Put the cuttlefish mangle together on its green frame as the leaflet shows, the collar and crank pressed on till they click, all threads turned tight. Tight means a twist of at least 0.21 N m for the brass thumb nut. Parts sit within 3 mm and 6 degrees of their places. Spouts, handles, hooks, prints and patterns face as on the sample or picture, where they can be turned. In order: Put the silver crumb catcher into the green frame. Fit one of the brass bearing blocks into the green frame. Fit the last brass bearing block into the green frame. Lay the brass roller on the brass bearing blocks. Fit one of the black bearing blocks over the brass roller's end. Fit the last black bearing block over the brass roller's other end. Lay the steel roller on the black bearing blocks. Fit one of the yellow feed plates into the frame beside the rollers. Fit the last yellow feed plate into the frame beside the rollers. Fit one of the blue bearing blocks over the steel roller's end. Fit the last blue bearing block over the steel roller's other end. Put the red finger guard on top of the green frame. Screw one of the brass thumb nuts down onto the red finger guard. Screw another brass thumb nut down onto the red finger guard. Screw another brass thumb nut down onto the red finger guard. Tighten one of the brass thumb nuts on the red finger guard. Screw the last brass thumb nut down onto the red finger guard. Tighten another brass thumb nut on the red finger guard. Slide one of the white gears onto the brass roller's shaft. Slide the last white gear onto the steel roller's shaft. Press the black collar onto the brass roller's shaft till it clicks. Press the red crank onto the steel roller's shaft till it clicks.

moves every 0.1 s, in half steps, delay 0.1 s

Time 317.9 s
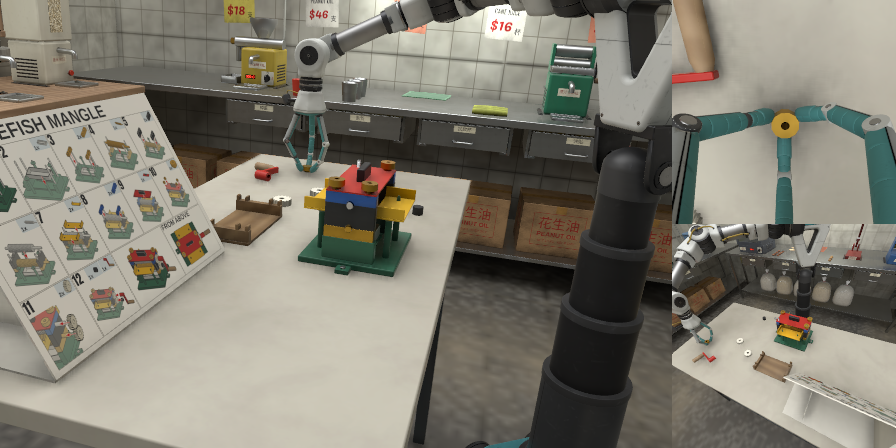C520 R484603635500600500592500540021t500484698i516509699m486508699e566491627

R522450420500426500500i475485489
R530450391500402500500
R533452373500384500500
R536450364500376500500
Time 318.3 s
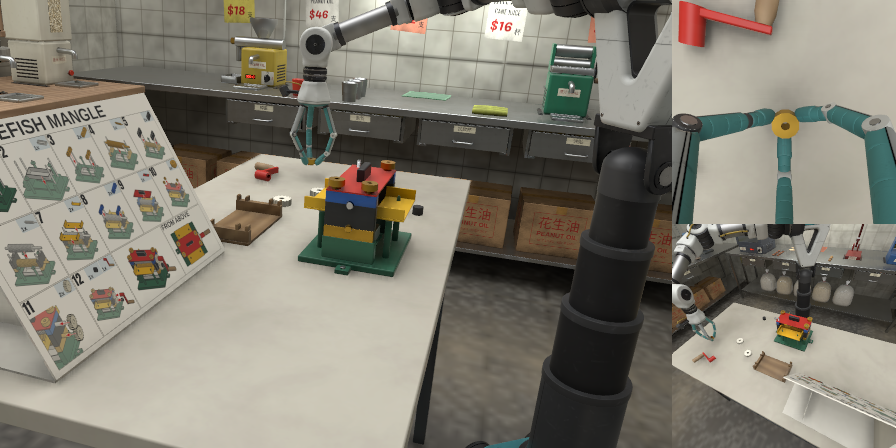C520 R488595620500600500563500578021t500484698i516509699m486508699e571486629

R536450364499374499500
R537450363499372499500
R537450363499372499500
R537452363499372499500
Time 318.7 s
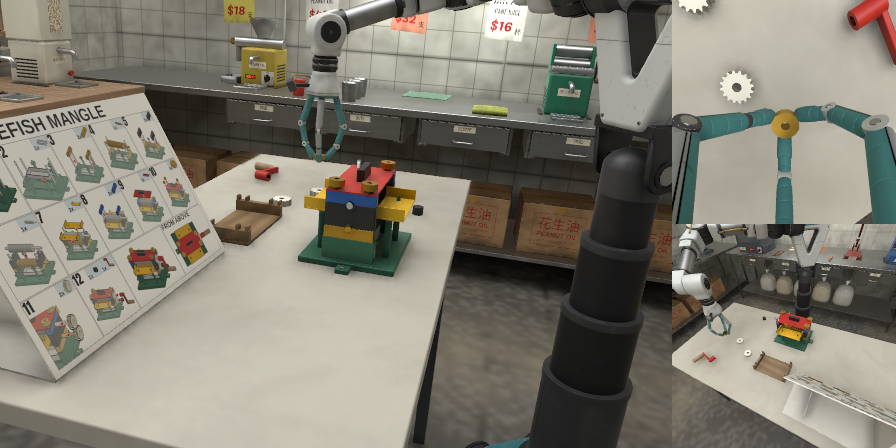C520 R494586596500600501489499599021t500484698i516509699m486508699e572485629

R537452363499372499500
R537450363499372499500
R536450364499372499500
R537450363499372499500
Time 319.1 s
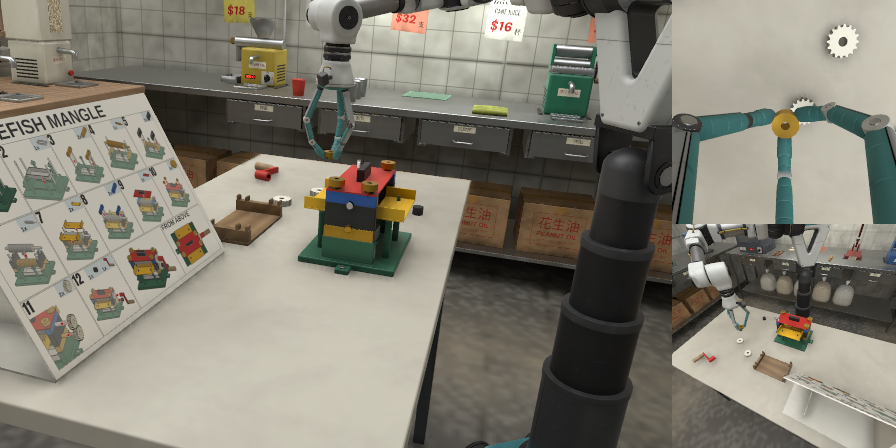C520 R501578571500600500421500561021t500484698i516509699m486508699e566488627

R537452363500372500500i474487489m524484489e438520467
R537452363500372500500
R536452367500374500500
R535454374499380499500
